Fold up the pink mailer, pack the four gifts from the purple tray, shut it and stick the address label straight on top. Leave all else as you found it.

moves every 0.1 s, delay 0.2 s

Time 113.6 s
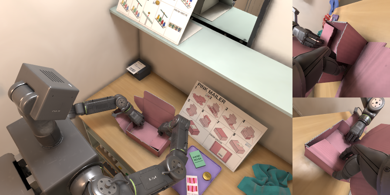C550 R528788416516599495422516560048t513509605i517567605m503571606r489568602l477569592e522719338 L491801445523595522429500571000t513466604i517455606m504458604r490460601l477460591e401742424

R498514501488500484500t501511499i500495500m500496499r500495500l500495500
R499514501488500484500t501518498i500492500m500494499
R499511501491500488500t501520498i500492499m500495499
R499507500495500493500t501516498i500495499
Rt500512500i500499500m500501500
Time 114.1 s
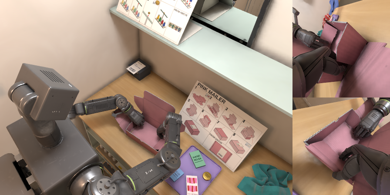C550 R529793415535591480427540556042t513510604i517563605m503566605r489564602l477565592e517718346 L491801445523595523429500571000t513466604i517455606m504458604r490460601l477460591e401742424

Rt500508500i500502500
Rt500506500i500503500m500503500
Rt500505500i500504500m500502500
Rt500505500
R499503500t500508500i500500501
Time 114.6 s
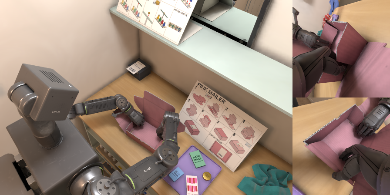C550 R529793415538590479428543555046t513507604i517565605m503567605r489563602l477565592e516718347 L491801445523595522429500571000t513466604i517455606m504458604r490460601l477460591e401742424

Rt500513500i500498500m500499500
Rt501521498i500493499m500497499
R500504499t502533494i500487498m500494499
R500505498t503541488i500483496m500492498
R500506498501500501500t503538489
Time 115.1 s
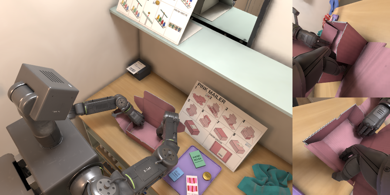C550 R529794415538590479428543555041t513510604i517563605m503565604r489563602l477565592e516718347 L491801445523595522429500571000t513466604i517455606m504458604r490460601l477460591e401742424

R499507498502500503500t503533490
R498506499504500505500i500494499
R498504500505500508500
R497501500508500511500t503527490i500494499m500497500r500499500
R498499500510500513500t503530487i499490497m500492499r500493500l500494500
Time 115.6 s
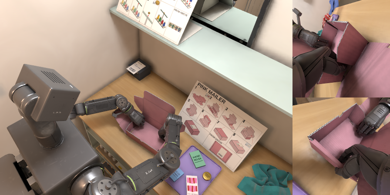C550 R531795413533592482427538557019t513523602i518551602m503559603r489563602l477565592e518719344 L491801445522595523429500571000t513466604i517455606m504458603r490461600l477460591e401742424

R499499499511500514500t503531487i499490497m500492499r500491500l500491500
R500499499511500514500i499488496m500492499r500490500l500490500
R502499499510500514500t503525489i500487496m501495500r500493500l500492500
R502499499509500512500i500486495m501496500r500495500
R501500499507500509500t503524488i500484493m500495499r500496500l500496500
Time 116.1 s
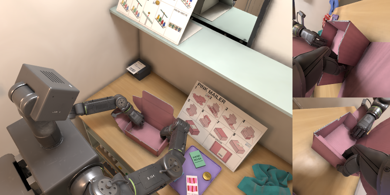C550 R531795413516599496422515560005t513532601i517549603m503550602r489553603l477555592e520722339 L491801445522595523429500571000t515466604i517455606m504459603r490461600l477460591e401742424

R501501498505501506500t503524488i500482492m500494498r500496500l500497500
Rt503525488i500481492m500493498l500497500
Ri502481491r501493497
R501501500m500493497r501492497
Rt504525487l500497499
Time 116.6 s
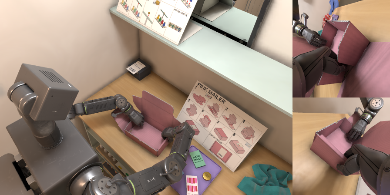C550 R531794413507600502421504562003t513533602i517549604m504550604r489550603l477550592e520723338 L491801445522595522429500571000t514466604i517455606m504459603r490461600l477460591e401742424

R500502499500500500500r501494498l500498499
Lt502473485i499519491r500501500
L500505497t501487495i500509497m500501499
L500501497t500501500i500499500m500499500r500499500
R501501498 L501499497m500499500r500498500l500499500
R501501496500502500500 L502498498499502500500t500501500i500499500m500498500r500497500l500498500
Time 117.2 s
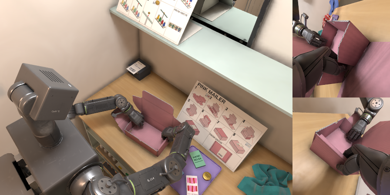C550 R531794413507600502421504561003t513533602i517549604m503549603r489549603l477549592e520723338 L491801445522595522429500571000t515467604i517454607m504458603r490461600l477460591e401742424

R501501493500504500500 L504486498500504500500t500501499i500498499m500497500r500497500l499497500
R501502490500506500500 L505469498500506500500t500503499i499496499m500496500r500496500l499496500
R501502487500507500500 L502452493500507500500t499510500i500486500m500489502r500487501l499485501e496492511
R501501486500508500500e510503479 L496443488500507500500t498516500i500485499m500484502r500483501l500483501
R501501485500509500500e510503479 L495453487500508500500t498514501i501487500m500485502r500486501l500482501
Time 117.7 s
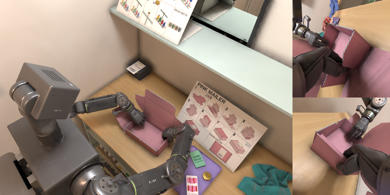C550 R531794411508600502424505565003t513533602i517549604m503549603r490549603l477548591e522724333 L492793444523595521434500575008t514472604i517448606m504453603r490455601l476454591e401741427

R500501486500508500500 L499472491500508500500i501494499m500489500r500489501
R500502488500507500500 L504489496500507500500t500503500m500495500r500493501l501492500
R500501491500505500500t502525487i499480490m501493496r500496498 L505497498499505500500
R500501493
R500501495
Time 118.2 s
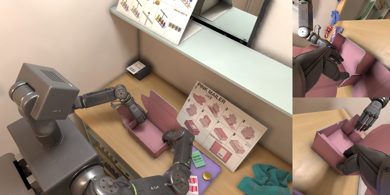C550 R532794407508600501431505572003t514533602i517549604m503549603r489548603l477548591e525725325 L492781441525595518441500581036t513485604i518436605m504437605r490437602l476435592e400738430

L500500499
R500501497500501501500
hold
hold
hold
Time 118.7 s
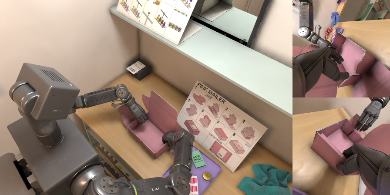C550 R532794406508600501432505574003t514533602i519548604m504549603r489548602l477548591e525725324 L493781441525595517442501582036t513485604i518436605m504437605r490436602l477434592e400738430

hold
L500500498
Rt501525487r501497499
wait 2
L504492486492481503500
Rt501523489r500497499 L508485474484463505500
L511482461478451504500
L513485456477450500500e494526458
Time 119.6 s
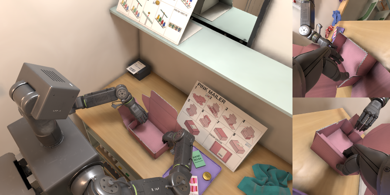C550 R532794406507600501433505574003t514533602i519548604m504549603r490548602l477548591e525725324 L493780437520597514430504571036t513485604i518436605m504437605r490436602l477434592e399740428

Rt501522489m500494497r500498499 L515490451480454496500e496530446
L518494448484459492500e499531434
L521498442489464489500e501528425
Rt500521490 L524502437494468487500e502522424
L526509433498473487500e503514432
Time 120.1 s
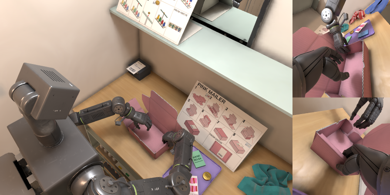C550 R531794406507600501433505574003t514533602i519548604m503549603r489549602l477548591e525725324 L500776417521598499403521512036t513485604i518436605m504437605r490436602l477434592e397751406

L527515434501478487500e504508444
L520522451502486491500e503503468
L512526472e502501491
L508522494501498498500e504499513
R500502500500500499500 L509515506e508498523
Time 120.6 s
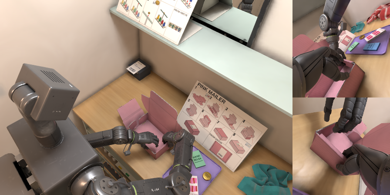C550 R532794406507600501433504574003t514532602i519548604m503549603r489549602l477548591e525725324 L509782394534594506408535483036t513485604i518436605m504437605r490436602l477434592e398755385

R499503500498500498500 L509509509e509498524
R499505500496500496500 L507507507e508498519
R499507500493500494500r500499500 L504511505t499498500
R499509500492500493500 L503515504
R499509500491500493500 L501518504t498497500i499500501
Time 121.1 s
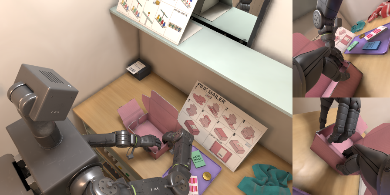C550 R531795406511599497433509574003t514532603i519548604m503548602r489548602l477548591e525725326 L512786396536593507409537483038t514487604i518436605m504437605r490436602l477434592e401754392

R500510500492500494500t501523489 L501520503t499494500r500504500l500503500
Ri498483491m500497499r501495498 Lt500489499i500504501m500502500l500505500
L502519504t500485497i500507500m500503499r500504500
L503518504t500488497
Rt504525488r500498499 Lt500492498i500508500m500502500r500502500l500503500
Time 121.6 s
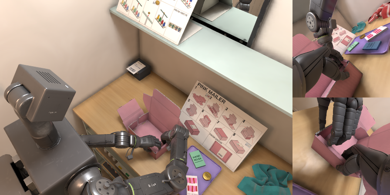C550 R531795406519598489434521572004t512530603i516546603m503547602r490546602l477548591e524723330 L512787396539592507410540483033t514482604i518433604m504438605r490440602l477438592e400754392

Lt499498500i500507501
Lt499501501i500506501m500500501
R503507499499500500500 L504517503t499502500i500504501m500499500
R504507497 L504517502499500506500t499502500 B500500502
R506507495499501500500 L505517500499501506500t499502500 B501499506
R507507492499502501500r500499500 L506517498499502506500r500501500 B501498510
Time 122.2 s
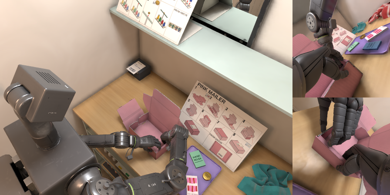C550 R531796406519597489434521572004t511530603i515546603m503547602r489546602l477548591e524723330 L512787396540591507410540483031t514480604i518434604m504440605r490442602l477441592e400755392

R508507490499503501500 L507517496500502506500t499502500m499498500r500494500l500493500 B501498512
R509506488500504501500 L508517494500503506500 B501498515
R510506486500504500500 L508517493500504506500 B502497517
R510506484500505501500 L509517491499504506500t500502501i499503502m500498501 B503496520
R511507483499505501500t505526487r500501500 L510517490499505506500i499504502 B503496522
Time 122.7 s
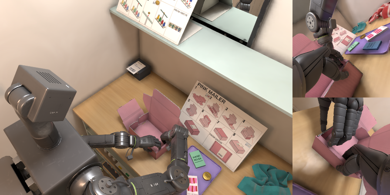C550 R531796406519597488434522572004t512529603i515545602m503546602r489546602l477548591e528724329 L512787396540591507410540483035t513483604i518433604m503438605r490437602l477435592e400755391

R512507482499506501500 L510517489499505506500i499504502 B502496523
R512506482499506500500 L510517489500505506500i499505502 B502496524
R512506481499506500500t504526488i501485493m501500500r501497499 L510517489500505506500i499505502 B503496524
R512506480499506501500 L511517489500505506500i499506502 B503496524
R512506481499505501500e509498478 L511517489499505506500i499507502 B502496524
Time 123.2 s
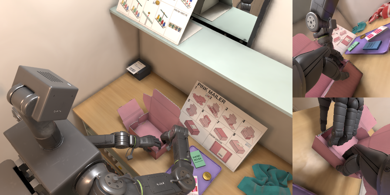C550 R531796406520597488434522572004t512529603i515545602m503546602r489547602l477548591e534724329 L512787396540592507410540483037t513485605i518433605m503436606r490436602l477434592e400754389

R511506481499505501500e509497479 L510516489499505505500i499510501 B502496523
R510506481500505501500 L508515489499505505500i498514500 B502496522
R509506483500505501500t503527487i497486493r499500500 L508515490499505505500i498517499 B502496520
R508506484499504501500 L507515491499504506500t500500499i498519498 B502497518
R508506486499504500500 L506515492500503506500i499521498 B502497515
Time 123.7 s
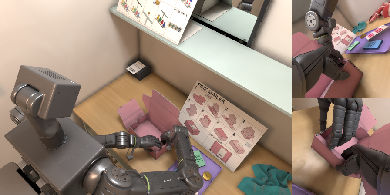C550 R531796407519597489434521572004t513529603i520545603m504547602r490545601l477548591e540723328 L512787397540591507410540483041t513485605i518427607m503436606r490436602l477434592e400754388

R507506489499503500500 L505515494500503506500i499522497 B501498512
R506506491 L503515497i499523497 B501498509
R505506493499502500500 L503515498499502506500i499524496 B501499507
Lt499499500i500526495
Li500527494
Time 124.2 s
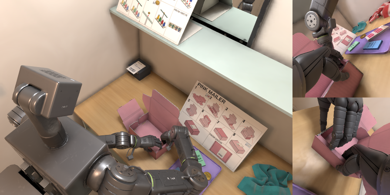C550 R531796406519597489434522572004t513529603i517546603m504547602r489546602l477548591e543722328 L513787396540591507410541483041t513486604i517428606m503436606r490436602l477434592e401754387

Li500527494
Lt499497500i500528494
Li500529493
Li499530493
Lt499496500i499531492
Li499532492
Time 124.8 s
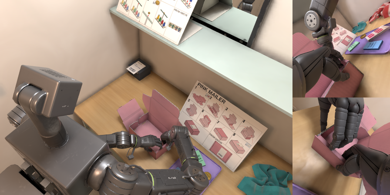C550 R531796406519597488434522572004t513529603i517546603m504547602r489546602l477548591e543722328 L513787397540592507410540483041t513487604i518430605m503436606r490436602l477434592e401754387

Lt499495500i500533492
Lt499494500
hold
hold
R501500501500500500500 L497489497499499504500t498497500i499530493m500497500r500497500l500497500
R501499501 L491477495499499507500t498498500m500496500r500496500l500496500
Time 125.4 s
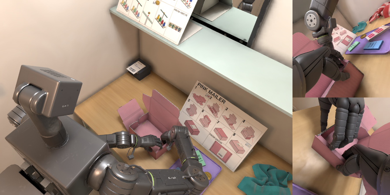C550 R531796406519597488434522572004t513530603i517546603m504547602r489546602l477548591e543722328 L513787397540592507410540483041t513487605i518430605m503436606r490436602l477434592e401754387

L481467508499500509500
Ri500484491m499498500r501499500 L471465527499503510500t500502500i499498501
L459468549499505509500t501504500i500479506
L451473563499507508500i500476506
L448480569499508505500i500482503
